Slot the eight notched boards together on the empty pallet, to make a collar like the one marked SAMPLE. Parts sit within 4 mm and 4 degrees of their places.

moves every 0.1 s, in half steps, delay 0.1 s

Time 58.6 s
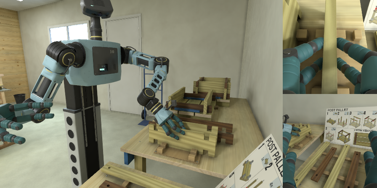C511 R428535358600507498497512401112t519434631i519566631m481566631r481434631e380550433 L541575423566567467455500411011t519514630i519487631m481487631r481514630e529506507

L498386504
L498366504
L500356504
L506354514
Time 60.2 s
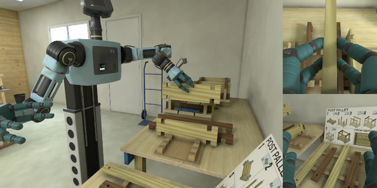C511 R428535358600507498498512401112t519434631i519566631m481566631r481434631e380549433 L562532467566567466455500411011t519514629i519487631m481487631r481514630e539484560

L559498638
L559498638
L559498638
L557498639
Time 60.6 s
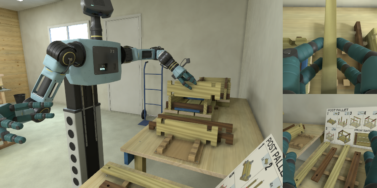C511 R428534358600507498498512401112t519434631i519566631m481566631r481434631e380549433 L572532489566567466455500411011t519514629i519487631m481487631r481514630e528487583

L557498639
L554498640
L554498640e408520562
L554496640e413524551
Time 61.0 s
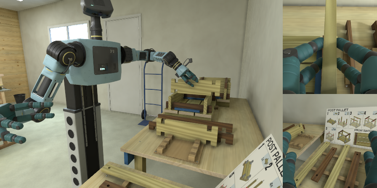C511 R428534358600507498498512401112t519434631i519566631m481566631r481434631e380549433 L581532510566567466455500411011t519514629i519487631m481487631r481514630e513490598

L554496640
L552496639
L551498641501498498500
L551498641t500476487i500540470r500461471
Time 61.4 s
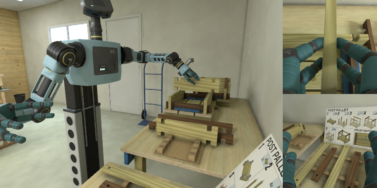C511 R428534358600507498498512401112t519434631i519566631m481566631r481434631e380550433 L590532533566567466455500411011t519514629i519487631m481487631r481514630e500493606

L551498641e465510512
L550496640e476508508
L550496640e488512503
L547496641
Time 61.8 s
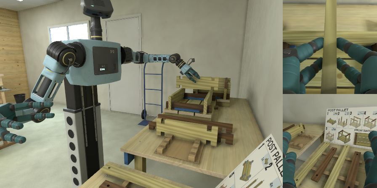C511 R428534358600507498498512401112t519434631i519566631m481566631r481434631e380550433 L599532555566567467455500411011t519514630i519487631m481487631r481514630e494494608

L547498641
L546502638
L544506628
L536514604
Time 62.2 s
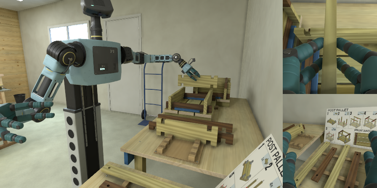C511 R428534358600507498498512401112t519434631i519566631m481566631r481434631e380549433 L606532578566567466455500411011t519514630i519487631m481487631r481514630e494495608

L526522575
L513520542
L504510520
hold
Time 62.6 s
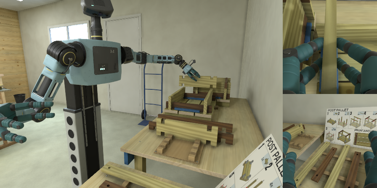C511 R428534359600507498498511401112t519434631i519566631m481566631r481434631e380549433 L612535592566567466455500411011t519514630i519487631m481487631r481514630e499494606

L497498501
hold
hold
L498496495503500499500
L496496489504500497500
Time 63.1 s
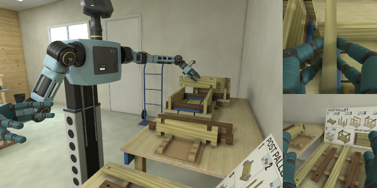C511 R428534358600507498497511401112t519434631i519566631m481566631r481434631e380549433 L612536593567567467455500410011t519514630i519487631m481487631r481514630e499494606

L496502489
L496512494
L496522498e498510499
L498528499
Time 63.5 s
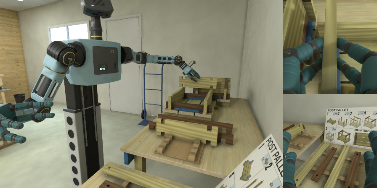C511 R428534358600507498497512401112t519434631i519566631m481566631r481434631e380549433 L612537592567567468455502410011t519514630i519487631m481487631r481514630e498494606

L498530499
R498500499 L496530498502500501500
L496528498
L496526498
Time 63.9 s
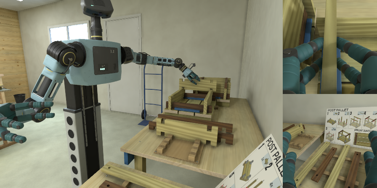C511 R428534358600507498497511401112t519434631i519566631m481566631r481434631e380549433 L612543592567567468456502410011t519514630i519487631m481487631r481514630e499496606

L498526499
L497526501
L497524501
L496522500
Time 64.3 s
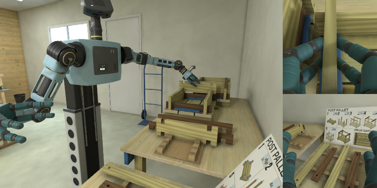C511 R428534358600507498497512401112t519434631i519566631m481566631r481434631e380549433 L612547591567567469456502410011t519514630i519487631m481487631r481514630e500496606

L497514501
hold
hold
hold
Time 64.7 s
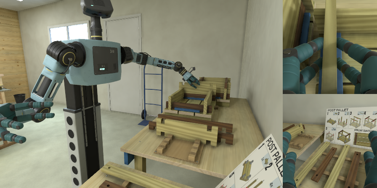C511 R428534358600507498497512401112t519434631i519566631m481566631r481434631e380549433 L612549592567567469456502410011t519514629i519487631m481487631r481514630e500496605

hold
L498502499t500487494i500523488m500523488r500477488
Lt500499500i500499500m500499500r500499500
Lt500502500i500498500m500498500r500502500
Lt500504500i500496500m500496500r500504500
Lt500504500i500497500m500497500r500504500
Lt500503500
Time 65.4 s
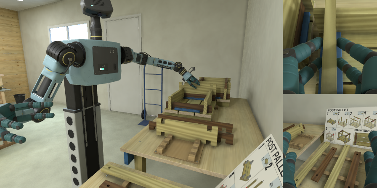C511 R428534358600507498497512401112t519434631i519566631m481566631r481434631e380549433 L612550592567567469456503410018t519517630i519483631m481483631r481517631e500496605

Li500496500m500496500r500503500
Lt500502501
L498484499t500502501m500497500r500502500
L498462499
L498434499t500501500i500499500
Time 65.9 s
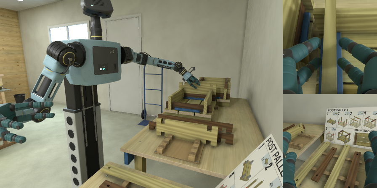C511 R428534358600507498497512401112t519434631i519566631m481566631r481434631e380549433 L612549592567567469456503410026t519521631i519479631m481479631r481521631e500496605

L497412496
L490402475r500501500
L480408441e480500508
L468428406
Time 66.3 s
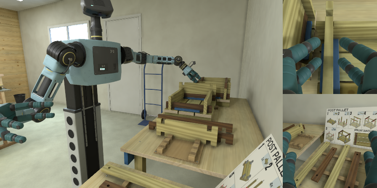C511 R428534358600507498497511401112t519434631i519566631m481566631r481434631e380549433 L611536590567567469455503410027t519521631i519478631m481478631r481522631e498495606

L460458382
L454484366
L450500360
L450506357497502501500e503494499
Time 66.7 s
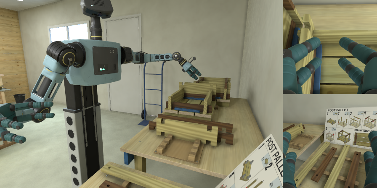C511 R428534358600507498497512401112t519434631i519566631m481566631r481434631e380550433 L605529572567567470456503410027t519521631i519478631m481478631r481522631e494494608

L450510357e511498496
L450510357498502504500e524500492
L448510356
L448510356
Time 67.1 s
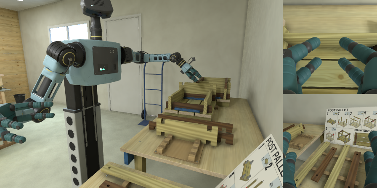C511 R428534358600507498497512401112t519434631i519566631m481566631r481434631e380550433 L598531549567568469456502410027t519521631i519478631m481478631r481522631e496494607

L447510358
L447510358
L446510360
L446510360499502502500
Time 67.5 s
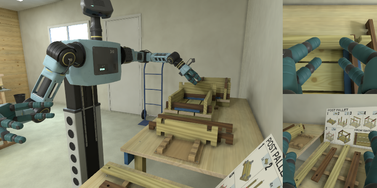C511 R428534358600507498497512401112t519434631i519566631m481566631r481434631e380550433 L590532526566568469456502410027t519521631i519478631m481478631r481522631e504492604

L446510360
L445510362
L445510362499500502500e590482412
L443510361e590480402
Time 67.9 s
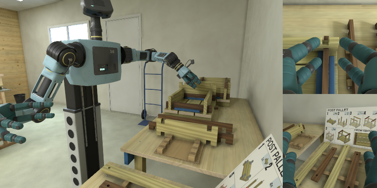C511 R428534358600507498497512401112t519434631i519566631m481566631r481434631e380550433 L583534507566569469455502411027t519521631i519478631m481478631r481522631e518490595

L442510363499500502500e586480388
L442510363e578486378
L442510363499502502500e568490366
L442510365e556494363
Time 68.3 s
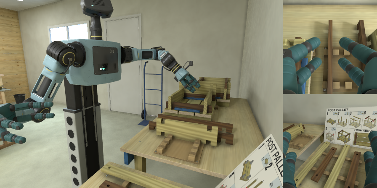C511 R428535358600507498497512401112t519434631i519566631m481566631r481434631e380549433 L573536482565569469455501410027t519521631i519478631m481478631r481522631e532487577

L440508364e544496359
L440510364e531502350
L440512364497500501500e518506353
L443526374
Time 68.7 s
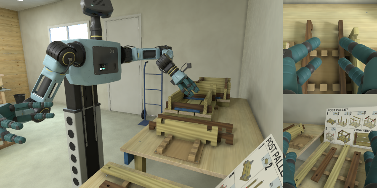C511 R428535358600507498497512401112t519434631i519566631m481566631r481434631e380549433 L564538460565570469455501411027t519521631i519478631m481478631r481522631e540486554

L452546394
L464570423499502502500
L477590455
L487594480
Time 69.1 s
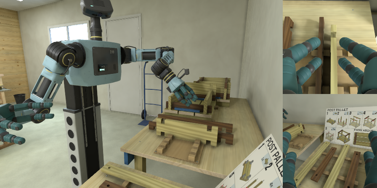C511 R428535358600507498497512401112t519434631i519566631m481566631r481434631e380550433 L557546442564570469455501411027t519521631i519478631m481478631r481522631e541490534

L494586495
L499566502
L500540504
L500518504
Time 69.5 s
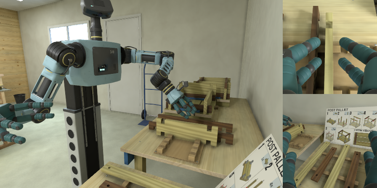C511 R428535358600507498497512401112t519434631i519566631m481566631r481434631e380550433 L556559440564570468455500411027t519521631i519478631m481478631r481522631e539497529

hold
hold
hold
hold
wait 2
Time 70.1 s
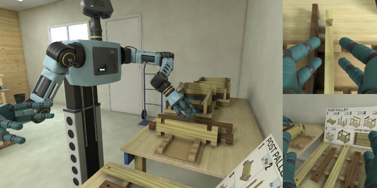C511 R428535358600507498497512401112t519434631i519566631m481566631r481434631e380550433 L556560441564570468455500411027t519521631i519478631m481478631r481522631e539498529

L501498503
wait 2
L504518502498498499500
L505536503
L504554502499498497500
L502558501
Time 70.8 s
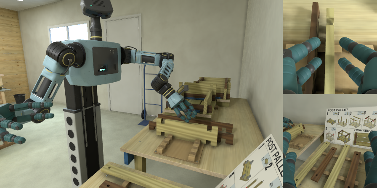C511 R428535358600507498497512401112t519434631i519566631m481566631r481434631e380550433 L557564441564570468455500410027t519521631i519478631m481478631r481522631e539499529

L499558502
L499554502
L498538504
L498524504t500496500i500505500m500505500r500496500
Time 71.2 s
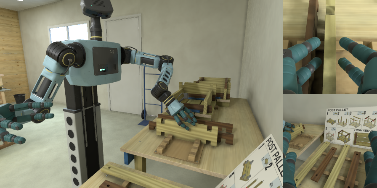C511 R428535358600507498497512401112t519434631i519566631m481566631r481434631e380550433 L557573440565569468456500410027t519521631i519478631m481478631r481522631e538504527

hold
L499506502i500505500m500505500r500496500
Lt500496500i500505500m500505500r500496500
Li500505500m500505500r500496500
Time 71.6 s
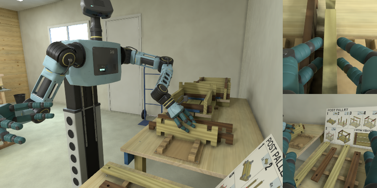C511 R428535358600507498497512401112t519434631i519566631m481566631r481434631e380550433 L557575441565569468456500410019t519518631i519482631m481483631r481519631e537506526

Lt500496500i500505500m500505500r500496500
Lt500501500i500500499m500500499r500496500
Lt500495498i500510496m500510496r500491497
Lt500483492i500527486m500527486r500476487
L501488503t499474486i500539474m500539474r500463475
L498466504t499472484i500540471m500541471r500461472e505476503
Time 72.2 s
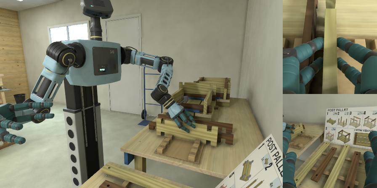C511 R428535358600507498497512401112t519434631i519566631m481566631r481434631e380550433 L557575440565569468456500410013t519515630i519486631m481486631r481515631e537506526

L498434504t500473485m500540471
L498402504t500474485
L498376504
L501360503
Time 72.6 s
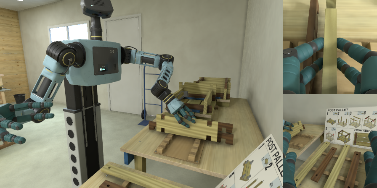C511 R428535358600507498497512401112t519434631i519566631m481566631r481434631e380550433 L557568441565569468455500410011t519514630i519487630m481487631r481514630e538501527

L503352508
L510352520
L523368545
L539396575
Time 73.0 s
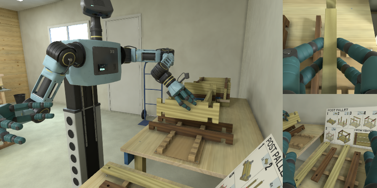C511 R428535358600507498498512401112t519434631i519566631m481566631r481434631e380550433 L557546441565569468455500410011t519514629i519487630m481487631r481514630e540491532

L554432604
L560462623e494482635
L561482635e482490641
L559494640
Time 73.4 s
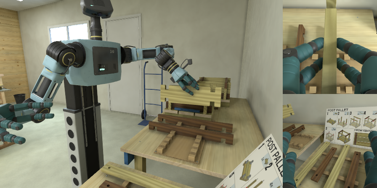C511 R428535358600507498498512401112t519434631i519566631m481566631r481434631e380550433 L563533452565569468455500411011t519514629i519487630m481487631r481514630e541485548

L550498643
L545498644
L537498647
L530498648
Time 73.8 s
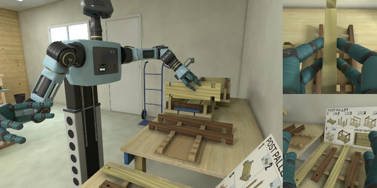C511 R428534358600507498498512401112t519434631i519566631m481566631r481434631e380550433 L573532477565569468455500411011t519514629i519487630m481487631r481514630e535486571

L524500647
L518504645
L515512625
L508522597
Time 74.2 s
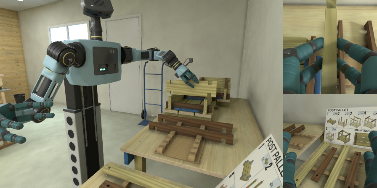C511 R428534358600507498498512401112t519434631i519566631m481566631r481434631e380550433 L578532500565569468455500411011t519514629i519487630m481487631r481514630e521489591

L505524563
L501516534
hold
hold
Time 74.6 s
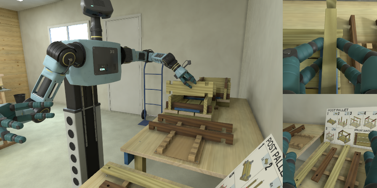C511 R428534358600507498498512401112t519434631i519566631m481566631r481434631e380550433 L579536513565569468455500411011t519514629i519487630m481487631r481514630e511491600

hold
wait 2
L498498499t500475486
L496498498
hold
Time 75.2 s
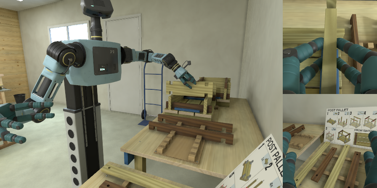C511 R428534358600507498497512401112t519434631i519566631m481566631r481434631e380550433 L579536513565569468456500410011t519514629i519487630m481487631r481514630e511491600

hold
hold
L501504498502498501500
L501510498504496500500
L501520498
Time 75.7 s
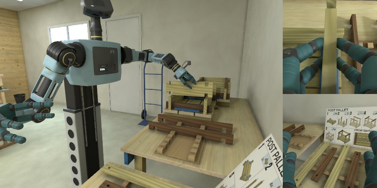C511 R428534358600507498497512401112t519434631i519566631m481566631r481434631e380550433 L579536513565569468456500410011t519514629i519487630m481487631r481514630e511491600

L500526500
L500530500502500501500
L497532501
L497530501
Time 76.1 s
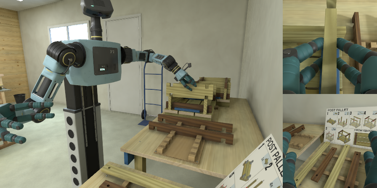C511 R428534358600507498497512401112t519434631i519566631m481566631r481434631e380550433 L580540513565570471457502410011t519514629i519487630m481487631r481514630e513491598

L497526501
L497526501
L497526501
L497526501
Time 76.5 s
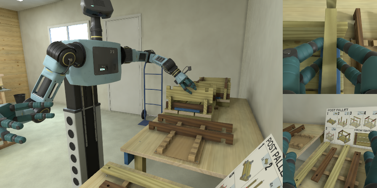C511 R428534358600507498497512401112t519434631i519566631m481566631r481434631e380550433 L580545513565570471457502410011t519514629i519487630m481487631r481514630e514491598

L497524501
hold
hold
hold
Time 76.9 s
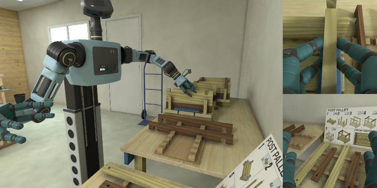C511 R428534358600507498497512401112t519434631i519566631m481566631r481434631e380550433 L580549513565570471457502410011t519514629i519487630m481487631r481514630e515492597

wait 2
Lt500487495i500523489m500523488r500478489
Lt499500500i500501500m500499500r500499500
Lt500502500i500498500m500498500r500502500
Lt500504500i500496500m500496500r500504500
Lt500504500r500504500
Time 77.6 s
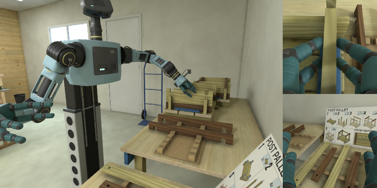C511 R428534358600507498497512401112t519434631i519566631m481566631r481434631e380550433 L579549513565570471457502410016t519516630i519484631m481484631r481516631e515492597

hold
Lt500501500i500496500m500496500r500503500
Lt500501501
L499486502t500502501r500502500
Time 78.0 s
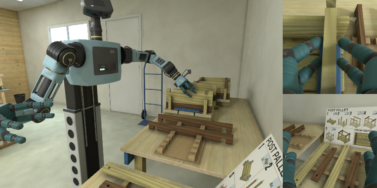C511 R428534358600507498497512401112t519434631i519566631m481566631r481434631e380550433 L579549513565570471457502410022t519519630i519481631m481481631r481519631e515492597

L499464502i500498500
L498436499m500499500
L497410496t500501500r500501500
L494404475
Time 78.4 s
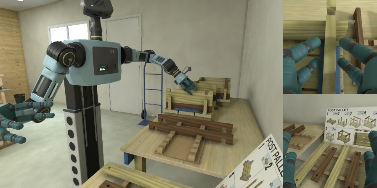C511 R428534358600507498497512401112t519434631i519566631m481566631r481434631e380550433 L579543513565570471457502410027t519521631i519478631m481478631r481521631e514491598

L492414438
Re502500501 L486444402499500502500e574474431
L481480375
L476506363501502503500
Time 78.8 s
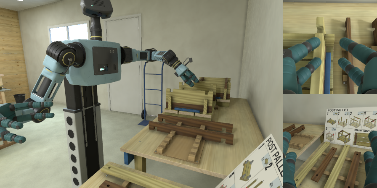C511 R428534358600507498497512401112t519434631i519566631m481566631r481434631e380550433 L578531503564570470457501410027t519522631i519478631m481478631r481522631e519489594

L468524360
L459530360499502502500
L451534363498502504500
L443536365e551502364
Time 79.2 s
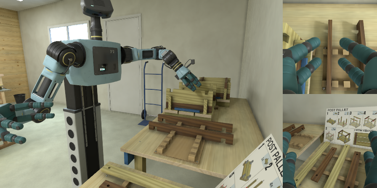C511 R428534358600507498497512401112t519434631i519566631m481566631r481434631e380550433 L574534480563572471456502410027t519522631i519478631m481478631r481522631e533486575

L436538371e538504363
L437550382499502502500
L444566401499502502500
L457582428
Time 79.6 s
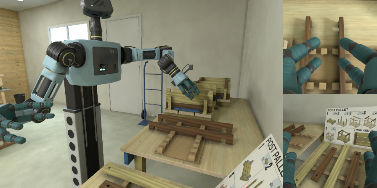C511 R428535358600507498497512401112t519434631i519566631m481566631r481434631e380550433 L565541460562573470456501410027t519522631i519478631m481478631r481522631e540487553

L470596456
L483604480497502501500
L492610494
L497604501
